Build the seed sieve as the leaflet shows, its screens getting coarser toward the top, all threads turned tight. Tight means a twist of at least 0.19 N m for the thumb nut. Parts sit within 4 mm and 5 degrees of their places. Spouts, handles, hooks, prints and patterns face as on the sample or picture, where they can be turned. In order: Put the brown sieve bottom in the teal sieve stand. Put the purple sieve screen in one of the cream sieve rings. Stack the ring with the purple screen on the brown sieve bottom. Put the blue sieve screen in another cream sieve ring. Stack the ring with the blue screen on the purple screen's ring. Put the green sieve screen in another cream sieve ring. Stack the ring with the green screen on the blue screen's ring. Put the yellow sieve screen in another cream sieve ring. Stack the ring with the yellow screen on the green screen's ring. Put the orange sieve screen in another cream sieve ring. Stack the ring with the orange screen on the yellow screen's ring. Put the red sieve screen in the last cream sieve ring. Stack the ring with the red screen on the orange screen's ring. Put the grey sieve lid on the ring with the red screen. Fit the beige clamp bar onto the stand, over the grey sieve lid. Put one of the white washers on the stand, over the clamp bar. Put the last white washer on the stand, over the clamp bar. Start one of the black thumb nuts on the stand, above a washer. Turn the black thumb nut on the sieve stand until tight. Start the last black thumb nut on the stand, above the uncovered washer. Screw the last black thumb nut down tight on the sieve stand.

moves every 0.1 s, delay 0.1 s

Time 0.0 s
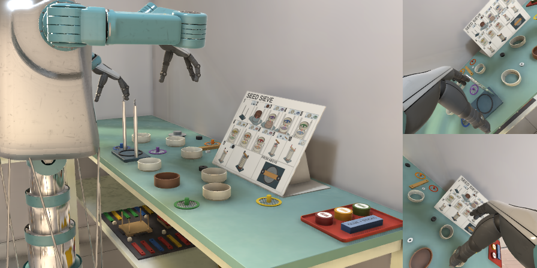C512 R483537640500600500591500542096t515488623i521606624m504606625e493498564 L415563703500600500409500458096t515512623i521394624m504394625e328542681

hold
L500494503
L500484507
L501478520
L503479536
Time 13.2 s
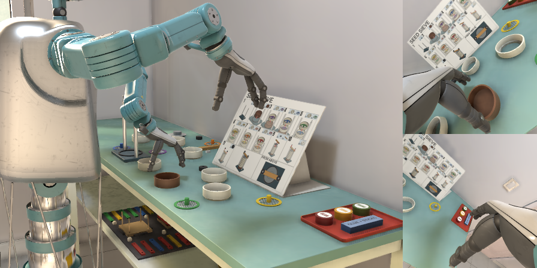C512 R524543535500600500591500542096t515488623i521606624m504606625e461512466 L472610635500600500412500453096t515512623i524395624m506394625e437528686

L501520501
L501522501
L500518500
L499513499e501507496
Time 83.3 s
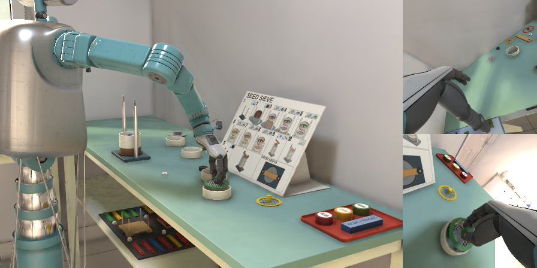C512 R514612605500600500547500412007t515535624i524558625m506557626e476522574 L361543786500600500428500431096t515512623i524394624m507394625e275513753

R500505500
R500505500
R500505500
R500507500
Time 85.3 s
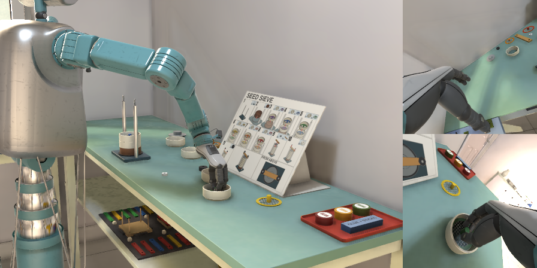C512 R514618605500600500547500412014t514532624i524561625m506560626e477524577 L361543786500600500428500431096t515512623i524394624m507394625e275513753

R500484500t501486500i500514500m500515499
R500488500t501489500
hold
hold
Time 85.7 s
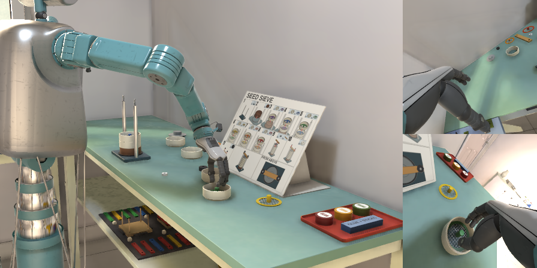C512 R514613605500600500547500412040t515519624i524575625m506575625e476523575 L361543786500600500428500431096t515512623i524394624m507394625e275513753

hold
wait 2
R500499500501500500500t500496500i500504500m500504500
Rt500490500i500510500m500510500
Rt500485500i500515500m500515500
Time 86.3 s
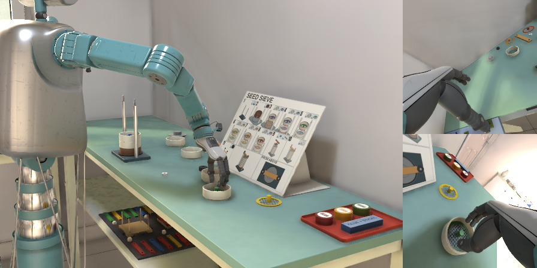C512 R514613605500600501547501412049t515515624i524579625m506579625e476522574 L361543786500600500428500431096t515512623i524394624m507394625e275513753

R500501501t500482500i500517500m500518500
R500503501t500481500i500518500m500518500
R500506501t500483498i500515499m500517500
R500512501t500489498
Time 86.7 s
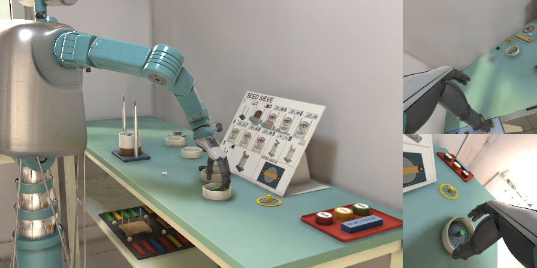C512 R514614605500600501547501412093t515492624i524601625m506600625e476523575 L361543786500600500428500431096t515512623i524394624m507394625e275513753

R500517501i500505499
R500515501
R500510500
R500505500
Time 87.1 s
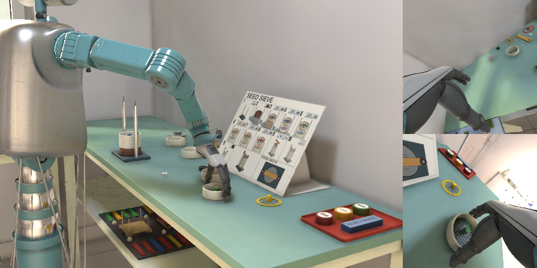C512 R514620605500600501547501412096t515488623i524606624m506606625e477525578 L361543786500600500428500431096t515512623i524394624m507394625e275513753

hold
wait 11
R500501500t500508502i500497501m500497500
Rt500514501i500492501m500491500
Rt500509501i500488501m500488500
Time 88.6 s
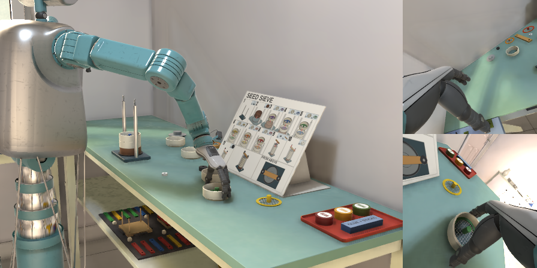C512 R514621605500600501547501412096t515491624i524605625m506605625e477526578 L361543786500600500428500431096t515512623i524394624m507394625e275513753

Rt500505500i500488500m500488500
R500499500t500499500i500501500m500499500
Rt500508501i500501500m500500501
R500497500t500515501i499500501m500499500
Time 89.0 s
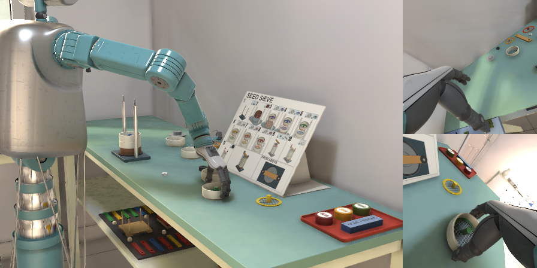C512 R514621605500600501547501412086t515496624i524597625m506596625e477526578 L361543786500600500428500431096t515512623i524394624m507394625e275513753

R500494500t500518501i499494501m500495500
R500489500t501514501i499493501m500493500
R499484501500499500500t501513501i500491501m500491500
R498477506500497500500
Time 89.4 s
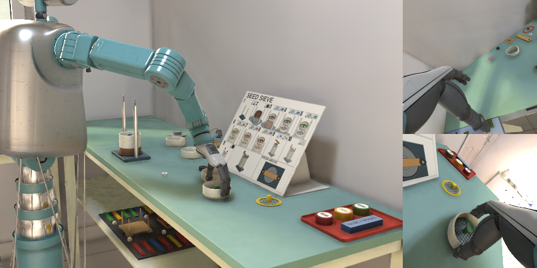C512 R514618605500600501548501412082t515501624i524598625m506598625e477524576 L361543786500600500428500431096t515512623i524394624m507394625e275513753

R496472512500495500500t500514501
R491469524500492500500i499494501m500493500
R487469535500489500500
R484472544500487500500
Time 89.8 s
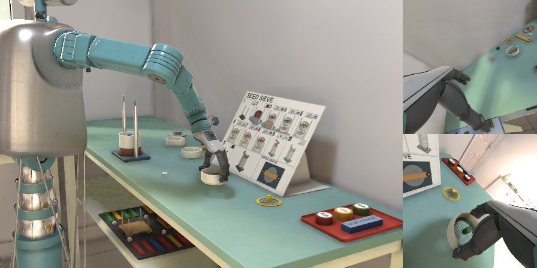C512 R511606612500600501555500417082t515500624i524597625m506597625e476521575 L361543786500600500428500431096t515512623i524394624m507394625e275513753

R482476547500486501500
R481480548500485501500e511497524
R481482549500484500500e512496529
R481483550500484500500e512497532
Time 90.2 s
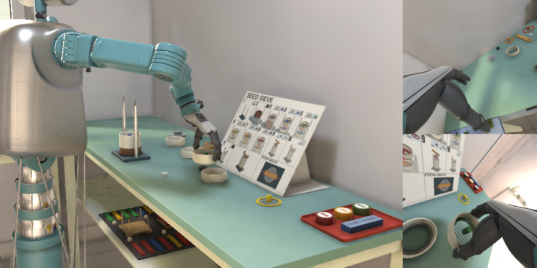C512 R505597629500600501569501428082t515500625i524597625m506597625e479521581 L361543786500600500428500431096t515512623i524394624m507394625e275513753

R480485550500483500500e510500534
R480486550500483500500e509498535
R480487549500482500500e507497537
R480488550500482501500e506496537
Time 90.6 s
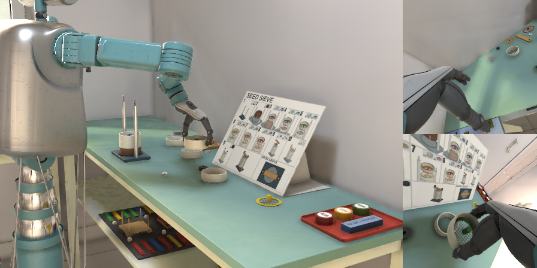C512 R496590653500600500586500450082t515500625i524597625m506597625e485519599 L361543786500600500428500431096t515512623i524394624m507394625e275513753

R479488550500481501500
R479489550500481500500
R479489550501481500500
R478491550501482500500e497495539
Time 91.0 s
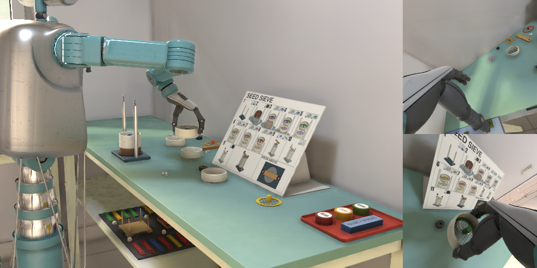C512 R487585674500600500597500475082t515500625i524597625m506597625e485519616 L361543786500600500428500431096t515512623i524394624m507394625e275513753

R477491550500482500500e495494540
R476492550500482500500e493495538
R476492549501482500500e490495538
R474493548501482500500
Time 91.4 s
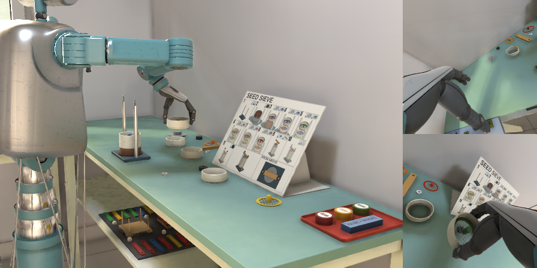C512 R477581695500600500600500501082t515500625i524597625m506597625e482516633 L361543786500600500428500431096t515512623i524394624m507394625e275513753

R472494548500483500500
R470495547500484500500
R468496545501485501500e482499535
R464498541501485500500e480498534
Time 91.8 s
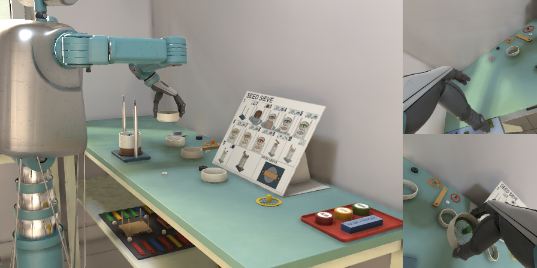C512 R465579715500600499597500525082t515500625i524597625m506597625e476516648 L361543786500600500428500431096t515512623i524394624m507394625e275513753

R460499536501486500500e478500533
R454502527501487500500e478503529
R451505517500489500500e479505525
R450511505500493500500e480509522
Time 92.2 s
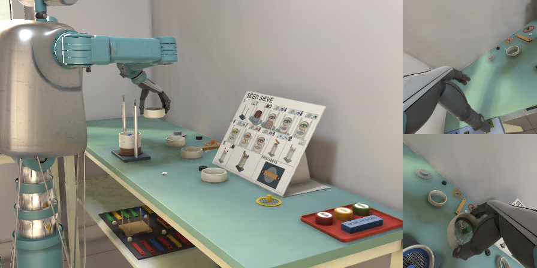C512 R450579728500600500591500542082t515500625i524597625m506597625e469516658 L361543786500600500428500431096t515512623i524394624m507394625e275513753

R453517496e481513518
R464523492501499501500e484517513
R476525492e489516508
R487524494
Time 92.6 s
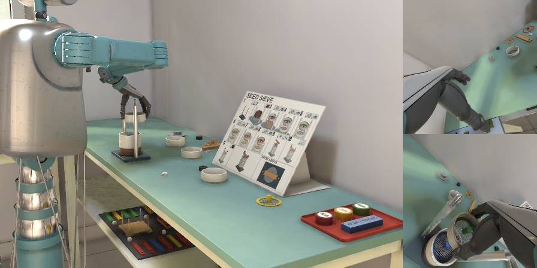C512 R430587727500600500588500548082t515500625i524597625m506597625e460523667 L361543786500600500428500431096t515512623i524394624m507394625e275513753

R495518497
R499510499
R500503500
hold
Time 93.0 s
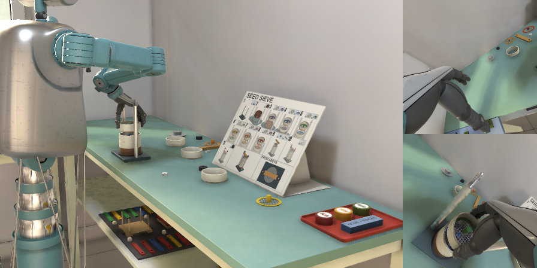C512 R428593726499600500588501548082t515500625i524597625m506597625e459526667 L361543786500600500428500431096t515512623i524394624m507394625e275513753

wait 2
R500503499499500499500
R500506499
R499506500
R499505500
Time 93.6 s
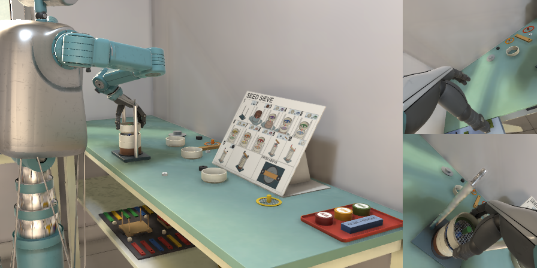C512 R428595726500600500588500548082t515500625i524597625m506597625e458527667 L361543786500600500428500431096t515512623i524394624m507394625e275513753

R500504500
R501505500
R500505500
R500505500
